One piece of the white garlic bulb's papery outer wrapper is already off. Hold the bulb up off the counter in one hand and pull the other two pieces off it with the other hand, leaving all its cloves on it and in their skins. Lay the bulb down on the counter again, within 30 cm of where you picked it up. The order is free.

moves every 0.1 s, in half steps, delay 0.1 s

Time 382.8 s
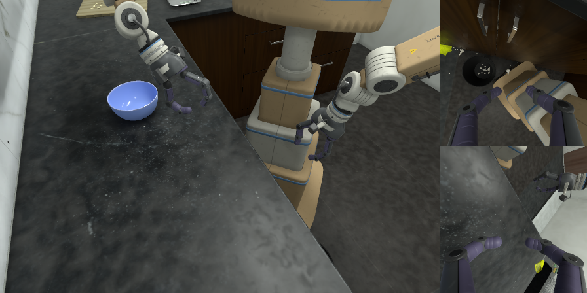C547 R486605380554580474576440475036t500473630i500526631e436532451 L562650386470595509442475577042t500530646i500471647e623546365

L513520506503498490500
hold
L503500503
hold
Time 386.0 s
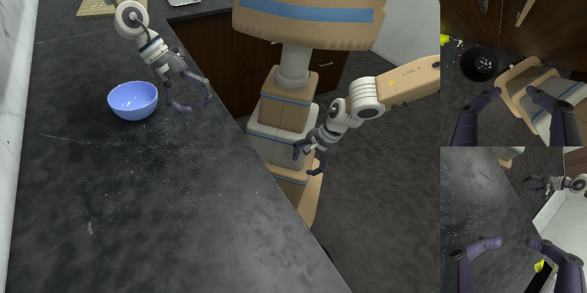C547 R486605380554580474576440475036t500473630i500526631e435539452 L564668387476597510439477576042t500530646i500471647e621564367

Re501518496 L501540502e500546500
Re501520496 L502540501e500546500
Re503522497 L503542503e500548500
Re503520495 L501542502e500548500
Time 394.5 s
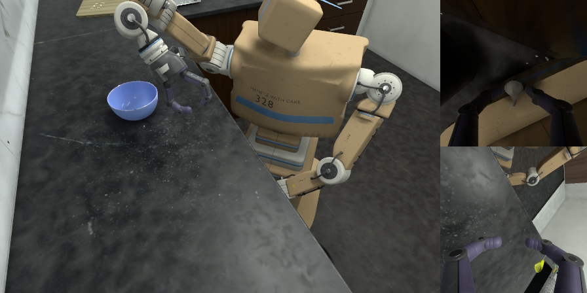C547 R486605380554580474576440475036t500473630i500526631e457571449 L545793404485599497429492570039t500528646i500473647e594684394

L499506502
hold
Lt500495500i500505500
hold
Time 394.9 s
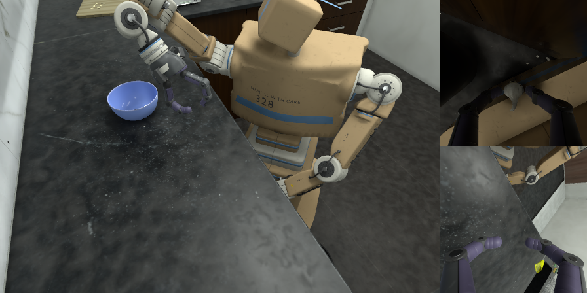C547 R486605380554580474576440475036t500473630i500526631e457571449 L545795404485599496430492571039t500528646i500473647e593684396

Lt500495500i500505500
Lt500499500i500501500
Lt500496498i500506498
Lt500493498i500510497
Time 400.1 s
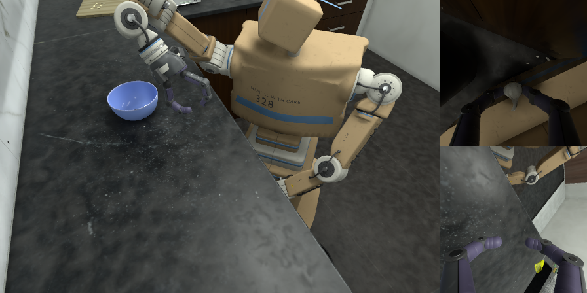C547 R486605380554580474576440475036t500473630i500526631e457571449 L545795404485599496430492571029t500523646i500477646e593684396

L513446497502500501500
L520436489503500503500
L527430476505500503500
L534432466507500504500
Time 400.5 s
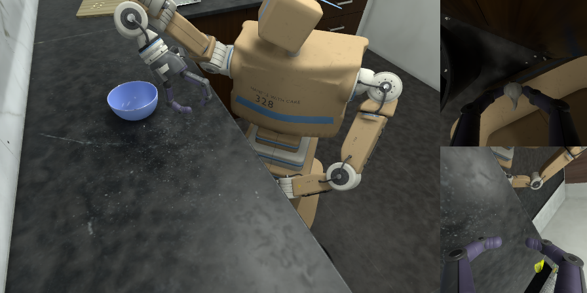C547 R486605380555580474576440475036t500473630i500526631e456571449 L548783402484599497430490570029t500523646i500477646e600681386

L537434462509502505500
L538436460511502505500
L534444466509500505500
L529450468510500503500e550472468
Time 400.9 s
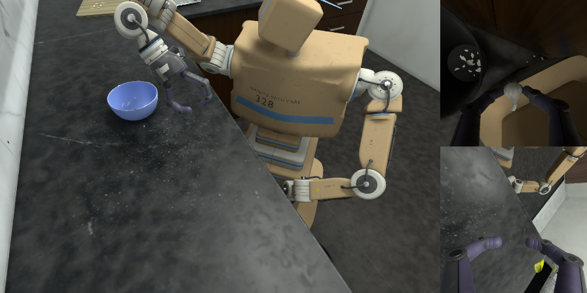C547 R486605380555580474576440475036t500473630i500526631e456571449 L555769394480598503430483570029t500523646i500477646e612674373

L526456474508500502500
L523462475506500502500
L517470482503500503500
L512478487504502501500
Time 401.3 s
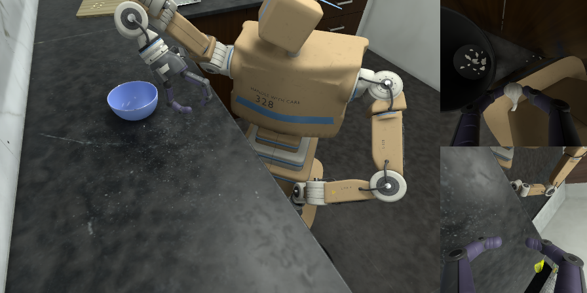C547 R486605380554580474576440475036t500473630i500526631e457571449 L561761389478597508431479569029t500523646i500477646e621668367

L508488494
L502494499502500501500
hold
hold
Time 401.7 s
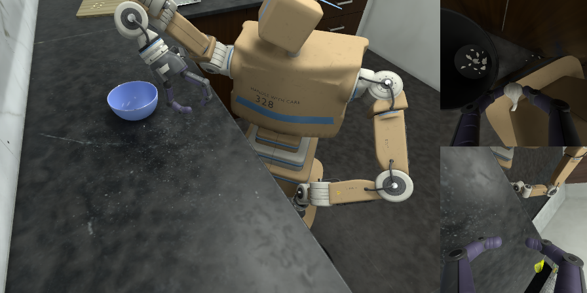C547 R486605380554580474576440475036t500473630i500526631e457571449 L562759388477597509431477569029t500523646i500477646e624666366

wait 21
R503492503 L502492501
R503482505e507484498 L500480500498500499500e499482502
R503468505e504470499 L501468498e498466506
R503454505e511456499 L498456499e498454508
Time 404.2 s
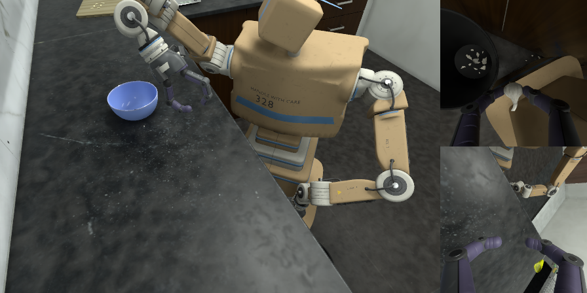C547 R486603380554580474576440475036t500473630i500526631e458570449 L562757388477597509431477569029t500523646i500477646e624665366

R503448503e521450497 L499448502e501452504
R501442502e530446498 L500442500e501448502
R501448502498500501500e521452497 L502448501e501450502
R501454502e513458497 L502452501e499452504
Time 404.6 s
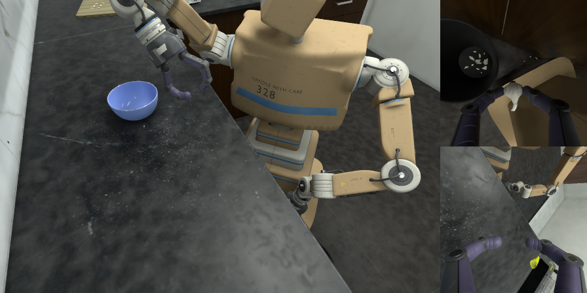C547 R486593380555580474576440475036t500473630i500526631e461559450 L561747387477597509431478569029t500523646i500477646e624654367

R501462502500500500500e507462498 L502460501e498458506
R501460502e509460498 L500458500e498458506
R501458502e509460498 L499456502e499456504
R502458501e505460497 L499458502e498456506
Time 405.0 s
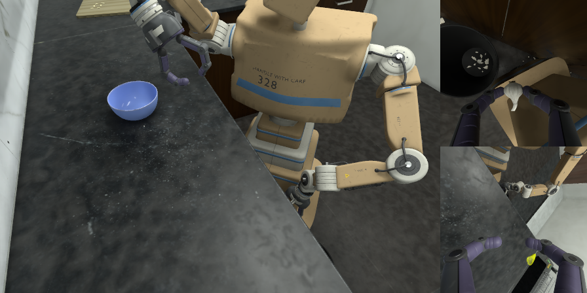C547 R486584380554580474576440475036t500473630i500526631e463550450 L561738387477597509431478569029t500523646i500477646e624645368

R502456501e505458497 L501458502e498454506
R501454502e507458498 L501454502e499452504
R501456502e507460498 L501454502e499454504
R501458502e504460499 L499456502e499456504
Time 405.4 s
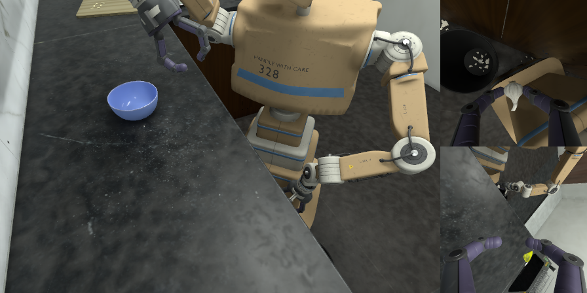C547 R486574380554580474576440475036t500473630i500526631e465540451 L562729387477597509431478569029t500523646i500477646e624635369

R501460502e502462499 L499458502e498458506
R501464502e499464498 L501462502e498458506
R502474501e490470497 L501472502e498464508
R502486501500500500500e492484498 L501484502e498480506
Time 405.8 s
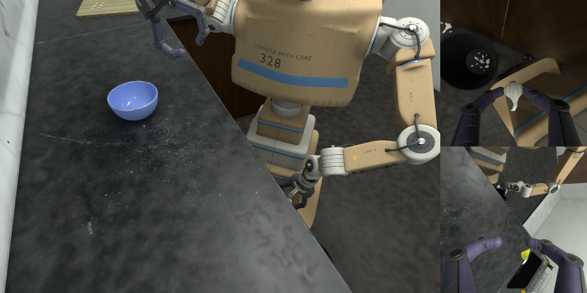C547 R486566380554580474576440475036t500473630i500526631e465532452 L561721388477597509431478569029t500523646i500477646e624626370

Re497496497 Le499492502
hold
hold
hold
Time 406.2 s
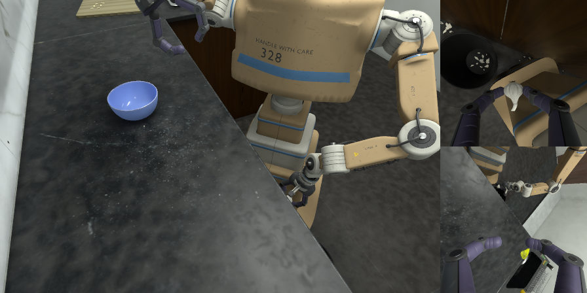C547 R486565380554580474576440475036t500473630i500526631e463530452 L562719388477597509431478569029t500523646i500477646e624624371

hold
R492510508502500501500 L502478499499502504500
R481526516e467512514 L504456499497506505500
R471542521504502501500e451520522 L505434497494510509500
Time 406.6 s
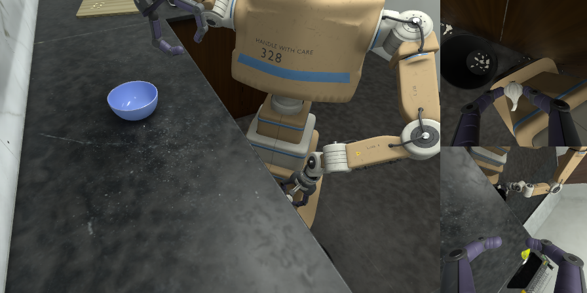C547 R485567380554580475576441475036t500473630i500526631e463530452 L562717387476597508432477570029t500523646i500477646e625623370

R464554526503502503500 L507420498491512510500
R457564530503502503500 L508404494489514511500
R452570533505502503500 L510392494488516513500
R452570533505502503500 L510386494488518515500
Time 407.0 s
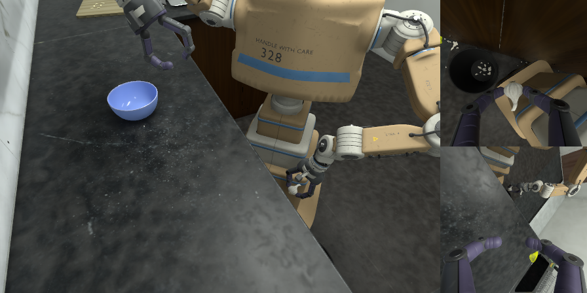C547 R476579385553581476577442472036t500473630i500526631e451535458 L563699386469595504441478577029t500523646i500477646e631615366

R456566532505502503500 L510382494488518515500
R462558527505502503500 L508382494488518513500
R465550524505502503500 L505382495488518513500
R472540519 L500386494488518515500
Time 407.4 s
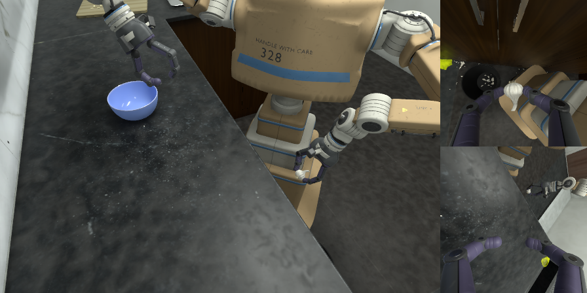C547 R467593391551583478577445469036t500473630i500526631e442543463 L564674385459591499454480586029t500523646i500477646e640601363

R476534519503500503500 L494382492486518515500e522422496
R484526514 L485384494486518513500e511422497
R489520511501502502500 L481382495488518513500e512428503
R494510507e495506503 L475384493488518515500e514434508
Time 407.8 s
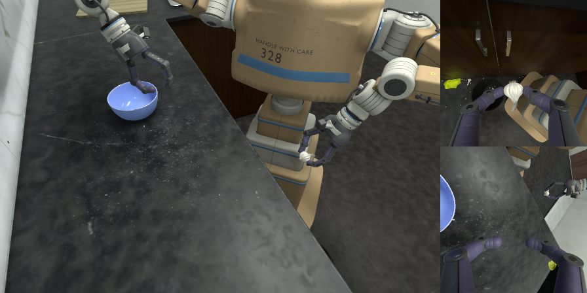C547 R462601394550584480578446468036t500473630i500526631e438546465 L562650383449586496467485593029t500523646i500477646e644585362

Re503498497 L471386494488518515500e512438509
L460394494487518517500e502450509
L447402490485518517500
L425422488488516513500
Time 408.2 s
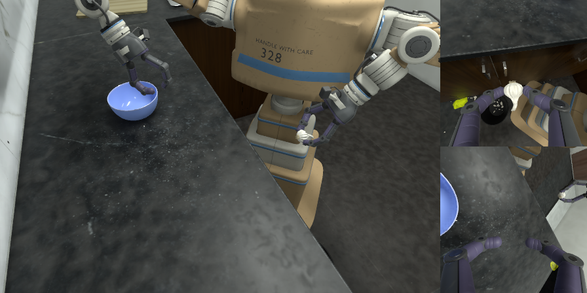C547 R461602395549585480578447467036t500473630i500526631e438547466 L554627381439579495481491598029t500523646i500477646e646572363

L406446487494510509500
L392472486497506505500
L388490485497504505500
L388500485497502505500
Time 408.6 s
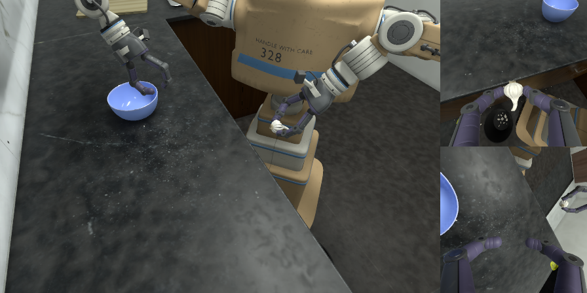C547 R461602395549585480578447467036t500473630i500526631e438546466 L533618378434575497489495599029t500523646i500477646e632567362

L388504485497502505500
L388506485495502505500i500510497
L392508486495502505500
L402512488497502505500
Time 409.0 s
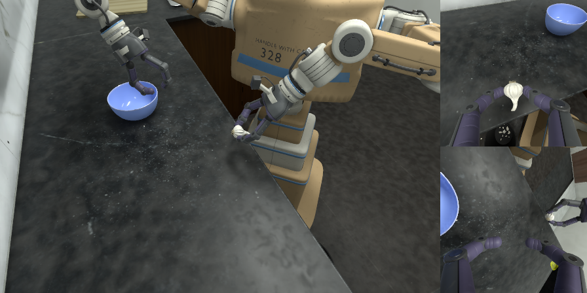C547 R461602395549585479578447467036t500473630i500526631e438546466 L509619374433574497492497600029t500523646i500477646e611568363

L408518490
L423524492
L437528496
L449530499
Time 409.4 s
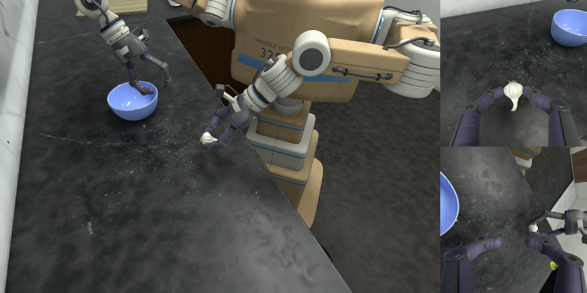C547 R461602395549585479578447467036t500473630i500526631e438546466 L490623372432573497493497600029t500523646i500477646e594571368

L457528499
L469522498
L480516499e477506515
L491508502e490498508
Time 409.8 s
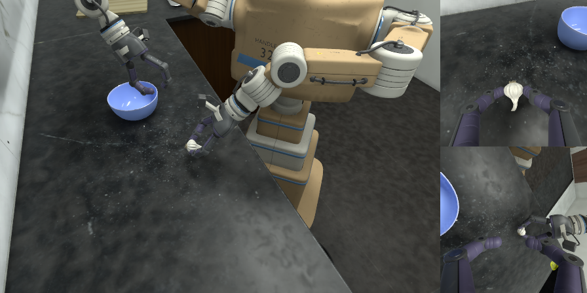C547 R461602395549585479578447467036t500473630i500526631e438546466 L481628372432573497493497600029t500523646i500477646e585574373

hold
L502496501
hold
hold
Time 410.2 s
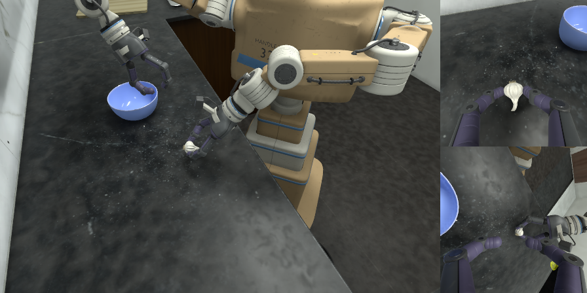C547 R461602395549585480578447467036t500473630i500526631e438546466 L480629372431573497492498600029t500523646i500477646e584574374

L504498501
hold
hold
L506496502
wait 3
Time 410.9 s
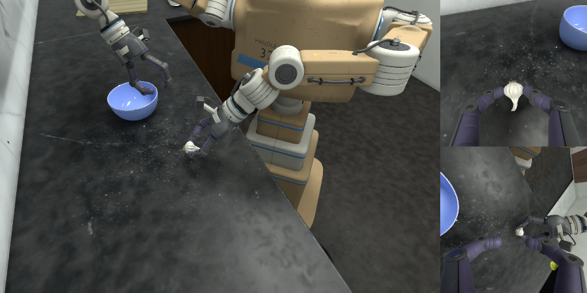C547 R461602395549585480578447467036t500473630i500526631e438547466 L481629372431573496492498600029t500523646i500477646e584574374

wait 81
Rt500496504i500504504
Rt500487511i500517513
Rt500466516i500534516
Rt500459511i500536511
Rt500471504i500529503
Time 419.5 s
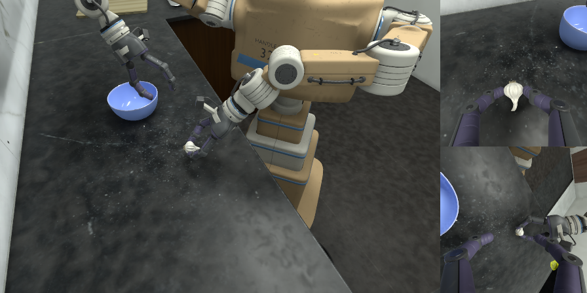C547 R461602395549585480578447467087t500448646i500552646e438547466 L481629372431573496492498600029t500523646i500477646e584574374

hold
Rt500495499i500507499
hold
Rt500499499i500499500
R503498497496496499500t500512500i500488500 L502496499510496503500
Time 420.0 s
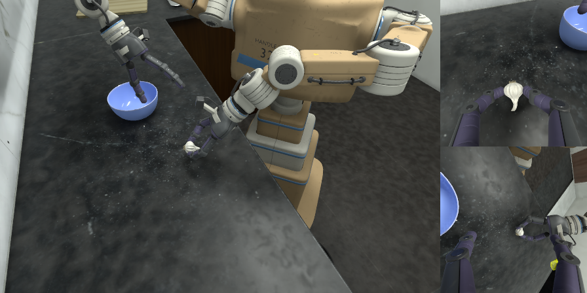C547 R461602395549585480578447467126t500426646i500574647e438547466 L481629372431573496492498600029t500523646i500477646e584574374

R503500490491494495500 L499492496528488503500e501502498
R501504482483492493500t500511499i500490499 L498490491540482505500
R498504477477488492500t500507499i500490499 L496488493544480506500
R498504475476486489500t500505500i500489500 L498490493542480505500
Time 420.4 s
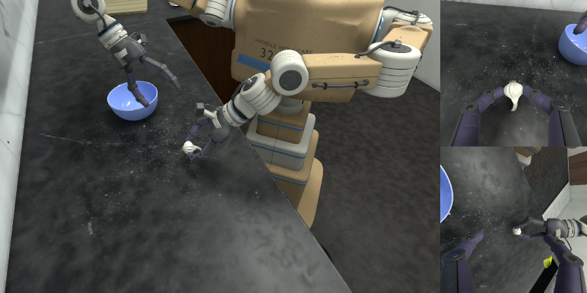C547 R461602392553581475578442476104t500439646i500560647e436549466 L480628370429571505483476596029t500523646i500477646e584574373

R500506471474486489500t500505500i500488500 L498488491543480503500
R500508471474486489500t500506500i500488500 L498488491545480504500
R500506471474486489500t500507500i500488500 L498490493544480506500
R500506471472486488500t500508500i500495500 L500492494542480505500
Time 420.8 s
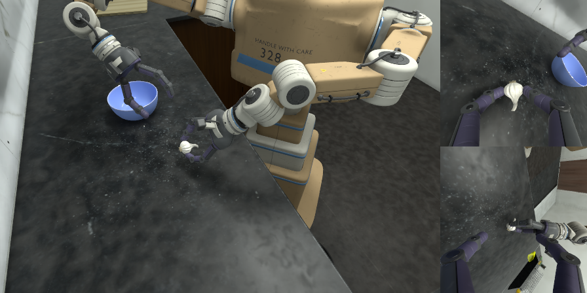C547 R460604385562571468574433496082t500447646i500546646e433555466 L478626369426565516471447580029t500523646i500477646e584579373

R499506473472486488500t500508500i500495500 L500490492542480505500
R500508477472486488500t500508500i500496500 L500490494542480505500
R502508478472486488500t500508500 L500492494544480506500
R500510477474486489500t500499500i500494500 L498494493542480505500
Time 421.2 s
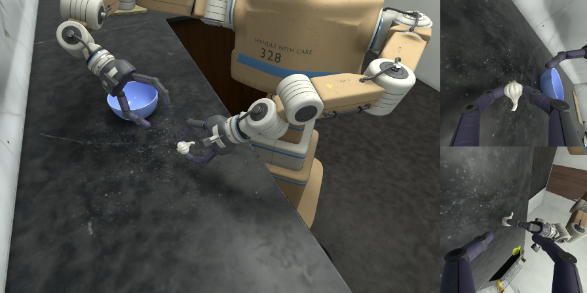C547 R460606379572558462567428517066t500457646i500540647e431562464 L477625367421556524463425554029t500523646i500477646e585584372

R500512477474484489500t500503500i500499500 L498494493542480505500
R502512478472484488500t500504500i500495500 L499494496542482505500
R503514480472486488500t500503500i500502500 L499494496544482506500
R502516484474488489500 L499494496544480506500
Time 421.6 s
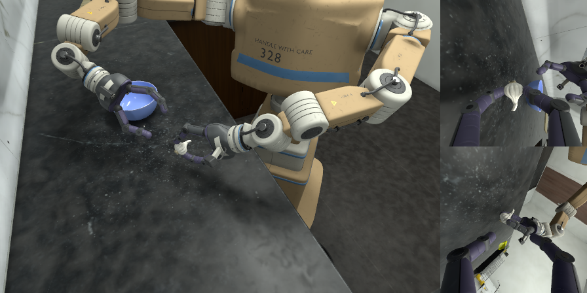C547 R459609374581545461558429539058t500461646i500536647e430569460 L476624365415545528460411522029t500523646i500477646e586590371

R504518486474486489500 L499494496544480506500
R503516488472486488500 L499494496542480505500
R503516490474486489500 L500496494542480505500
R506516493478488490500 L499496496542480505500
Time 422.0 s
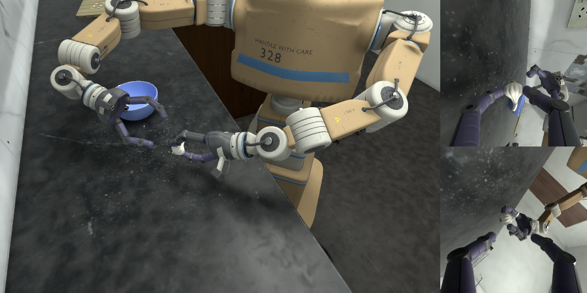C547 R459612370588530463547434558061t500461646i500538647e431578455 L475623364410533528463408487029t500523646i500477646e588597371

R508516494485492494500 L499496496542480505500
R509514496493496496500 L499496496542480505500
R509514496 L499496496544480506500
R511512499 L501494498532486504500
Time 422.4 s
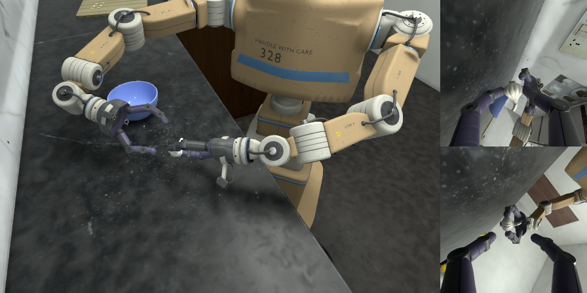C547 R460616369591523466541437566061t500461646i500538647e433585450 L474623362405522522470417454029t500523646i500477646e590606373

R510510501 L502496501514494502500
hold
R504500501
L503496503499500502500
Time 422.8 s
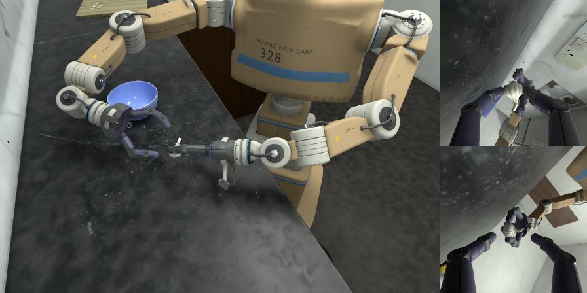C547 R461618368591523466541437566061t500461646i500538647e434586449 L473622361404519520473422444029t500523646i500477646e590610374

hold
hold
hold
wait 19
R506486508508516510500
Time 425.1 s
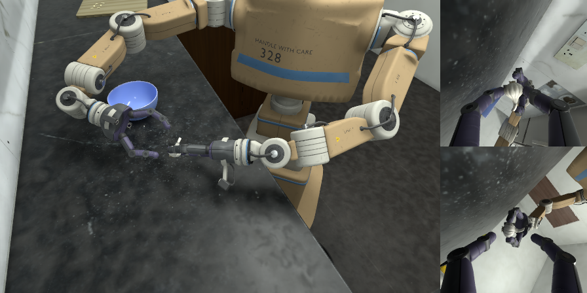C547 R461619368591523466541437566061t500461646i500538647e434586449 L473622361404518520474422444029t500523646i500477646e591610374

R508478515517530521500
R509474521522534527500 L505496505
R512476516524534527500
R516478510522536527500
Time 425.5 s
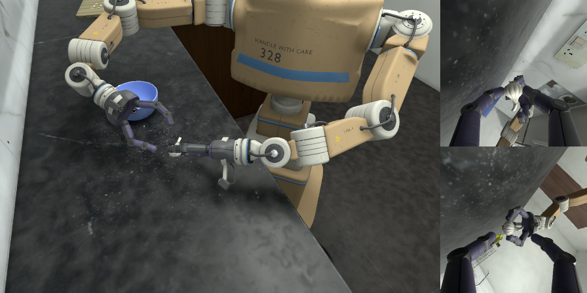C547 R462615370578540452561438548061t500461646i500538647e428579461 L473622362404518520474421444029t500523646i500477646e591610374

R521478508522536527500
R521480506522534525500
R520484503519528522500
R514490502513518514500 L504496501
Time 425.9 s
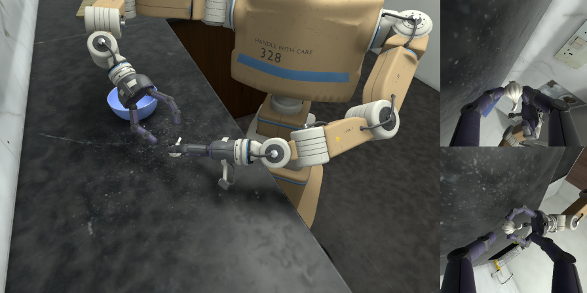C547 R465612371556560443581445521061t500461646i500539647e427571469 L473622362404518520474422444029t500523646i500477646e591610374

R508494502
hold
hold
hold
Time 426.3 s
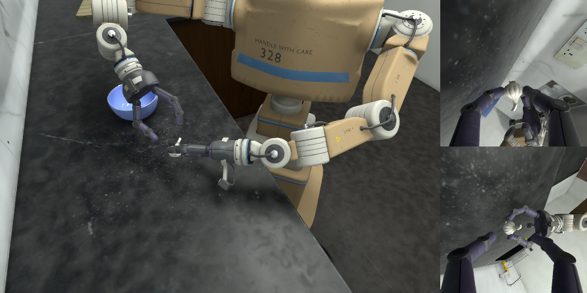C547 R466612371550565443584447514061t500461646i500539647e428568469 L473622361404518520474422444029t500523646i500477646e590610374

hold
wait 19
R497506497489484489500t500502500i500497500
R489514493476466473500t500506499i500491499
R484520491471458467500t500502500i500497500
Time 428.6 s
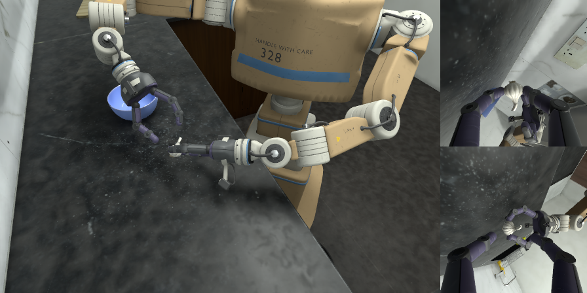C547 R466613371558559444579444523058t500462646i500537647e427570469 L473622361404518520474421444029t500523646i500477646e591610374

R488522491470458467500t500499500i500502500
R493522488470460467500
R499522487471462467500
R514518487481474478500i500501500
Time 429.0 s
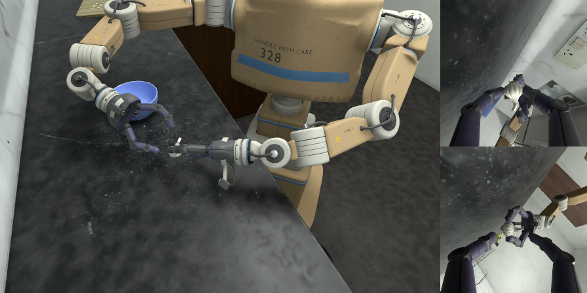C547 R463617368584531456553436556057t500463646i500537646e428581460 L473622361404518520474422444029t500523646i500477646e591610374

R528514487490488489500
R532506488
R532504490
R524502494
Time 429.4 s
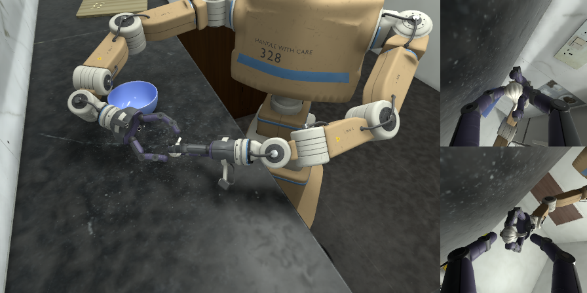C547 R468620366590522462542436565058t500463646i500537646e433588451 L473622361404518520474421444029t500523646i500477646e591610374

R519502497
R511500499
hold
R504496501
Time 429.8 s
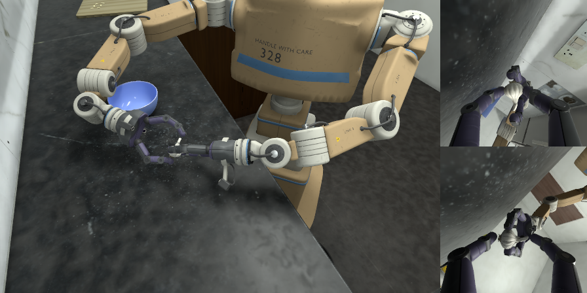C547 R471621364590522462542436564058t500463646i500537646e433589450 L473622361404518520474422444029t500523646i500477646e591610374

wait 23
R501496502
hold
Rt500505500i500495500
hold
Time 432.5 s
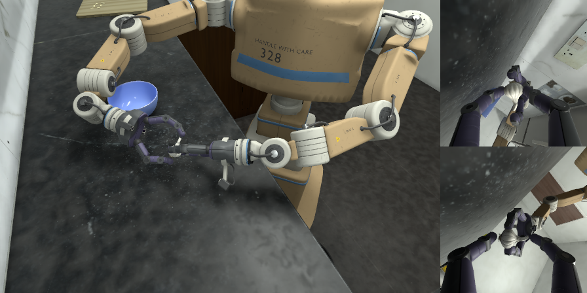C547 R470621364590522462543436564058t500463646i500537646e433589450 L473622361404518520474422444029t500523646i500477646e591610374

Rt500505500i500495500
Rt500501500i500499500
Rt500501500i500498500
Rt500501500i500497500
hold
Rt500502500
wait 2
Rt500502499i500496499 Lt500494499
Rt500504499i500493499 Lt500495499i500509498
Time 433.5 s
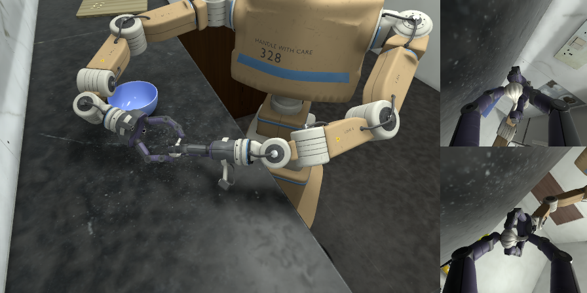C547 R471621364590522462543436564047t500468646i500532647e433589450 L473622361404518520474422444029t500523646i500477646e591610374

Li500508498
Ri500493499
Lt500496499i500506499
Lt500499500i500502500
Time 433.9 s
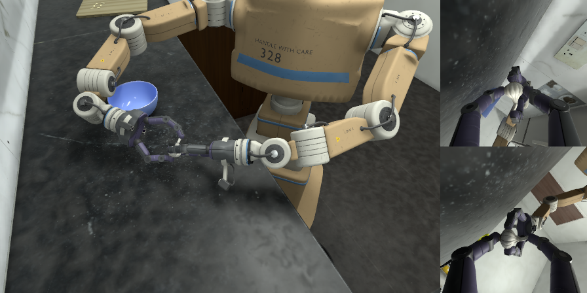C547 R471621364590522462543436564046t500469646i500531647e433589450 L473622361404518520474422444029t500523646i500477646e591610374

Lt500501500i500499500
Lt500503500i500497500
Lt500505500i500496500
Lt500508500i500492500
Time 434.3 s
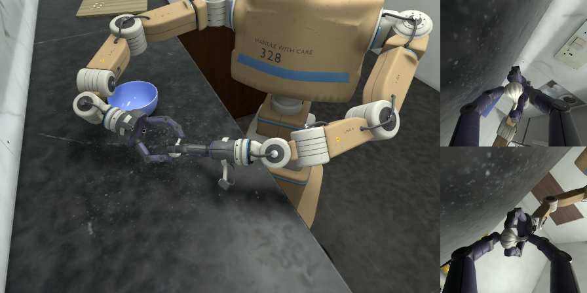C547 R470621364590522462543436564046t500469646i500531647e433589450 L473622361404518520474422444034t500526646i500475647e591610374

hold
Li500496500
hold
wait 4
L514496502
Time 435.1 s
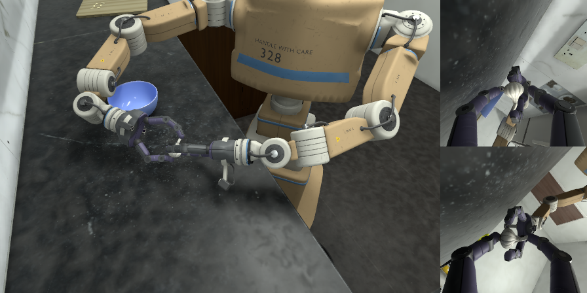C547 R471621364590522462543436564046t500469646i500531647e433589450 L473622361404518520474422444048t500533646i500468647e591610374

L525494498
L530492498
L528490497
L524492496
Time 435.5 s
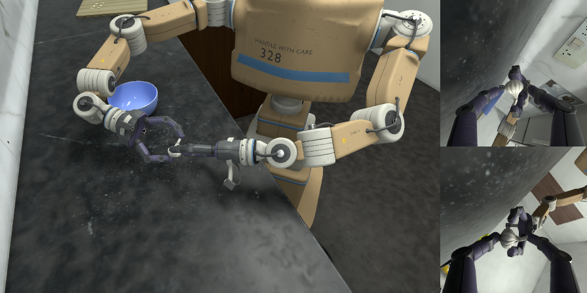C547 R471621364590522462543436564046t500469646i500531647e433589450 L477622361404518520474422444048t500533646i500468647e594612373

L519494499
L515496500
hold
hold
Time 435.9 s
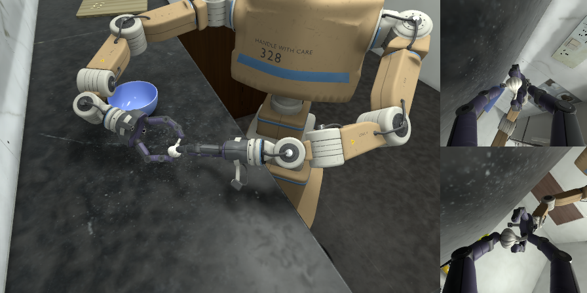C547 R471621364590522462543436564046t500469646i500531647e433589450 L480621360404518520474422444048t500533646i500468647e598613371

hold
hold
hold
L501494502
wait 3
